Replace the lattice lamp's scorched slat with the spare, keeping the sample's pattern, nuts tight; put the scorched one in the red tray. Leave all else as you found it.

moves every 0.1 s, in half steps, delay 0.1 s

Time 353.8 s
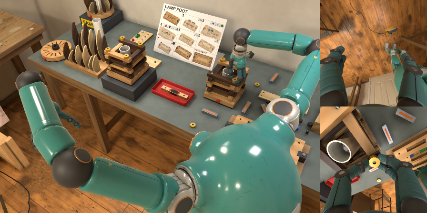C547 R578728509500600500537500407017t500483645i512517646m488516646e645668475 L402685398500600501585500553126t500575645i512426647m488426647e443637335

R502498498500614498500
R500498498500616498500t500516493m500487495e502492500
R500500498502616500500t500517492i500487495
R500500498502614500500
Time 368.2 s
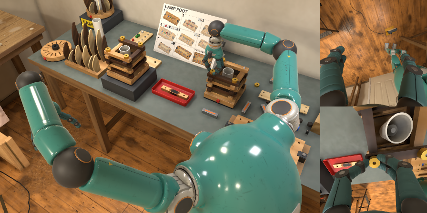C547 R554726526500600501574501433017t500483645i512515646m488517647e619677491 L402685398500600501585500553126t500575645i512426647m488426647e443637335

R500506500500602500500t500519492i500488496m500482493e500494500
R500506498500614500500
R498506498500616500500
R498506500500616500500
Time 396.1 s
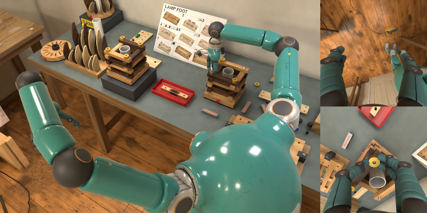C547 R554727525500600500500500600016t500483645i512516646m488516646e619672490 L402685398500600501585500553126t500575645i512426647m488426647e443637336

R500500502500566500500
R500498500500526500500t500514494m500492497
Rt500516493i500488496m500490496
Rt500518492i500487495m500489495
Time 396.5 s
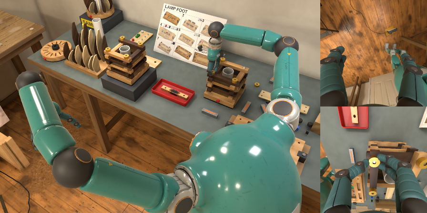C547 R553727525500600500549500587016t500483645i512516646m488516646e619672490 L402685398500600501585500553126t500575645i512426647m488426647e443637335

Ri500486494m500488495
Rt500519492
hold
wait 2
R500496502500538500500e498490498
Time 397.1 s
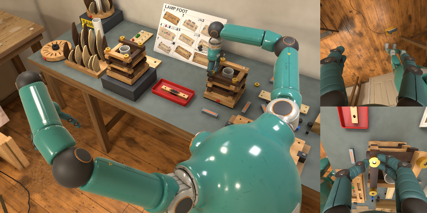C547 R553727525500600500549500587015t500483645i512516646m488516646e619672490 L402685398500600501585500553126t500575645i512426647m488426647e443637335

R500496502500578500500
R500496502502594500500
R500496502502586498500
R500496500500556500500
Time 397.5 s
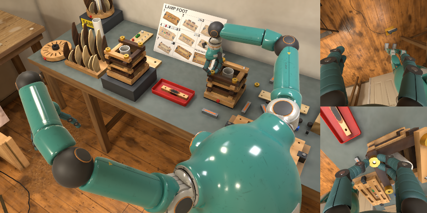C547 R553727525500600500586500550016t500483645i512515646m488516646e619671489 L402685398500600501585500553126t500575645i512426647m488426647e443637335

hold
hold
hold
R502498500500526498500
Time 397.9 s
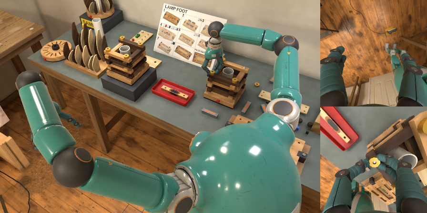C547 R553727525500600500593500536016t500483645i512515646m488516646e619671489 L402685398500600501585500553126t500575645i512426647m488426647e443637335

R502498500500544498500
R502496500500534500500
hold
hold
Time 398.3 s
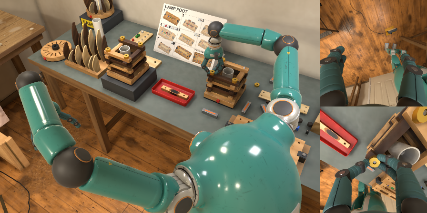C547 R553727526500600500599500517016t500483645i512515646m488517646e619671490 L402685398500600501585500553126t500575645i512426647m488426647e443637335

Rt500514494i500490496m500490496
Rt500505498i500497499m500496499
Rt500499500i500501500m500501500
Rt500498500i500502500m500502500
Rt500498500i500504500m500503500
Rt500497500i500504500m500504500
